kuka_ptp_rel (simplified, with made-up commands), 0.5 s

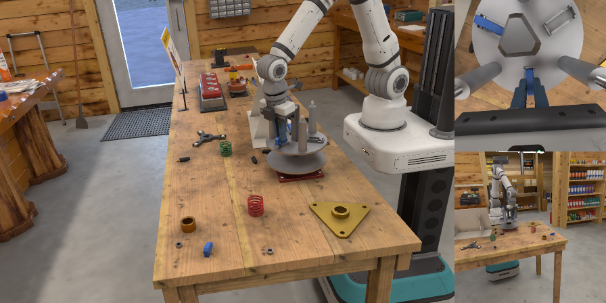R joints -19 20 115 -2 52 -9, 470 139 150, -10 -6 -99, -50 87 0, 11. Torso joints 473. Base. Camera 710 1168 638, -6 -89 -45, -99 11 -9

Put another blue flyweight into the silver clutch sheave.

PTP_REL {A1 0.01, A2 1.01, A3 0.31, A4 -0.03, A5 -1.31, A6 0.04}
GRIP(0.3)
